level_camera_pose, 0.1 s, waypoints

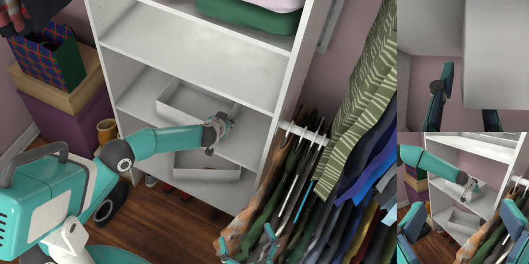R 117 906 334, -24 7 97, 96 -15 25, 96. L 120 1174 844, 37 61 70, -88 0 47, 25. Camera 1937, 1 83 56, 100 -1 0
R529726334476507597596485525096 L530793461537561570412500547025

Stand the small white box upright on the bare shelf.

L530792460537561570412500547028
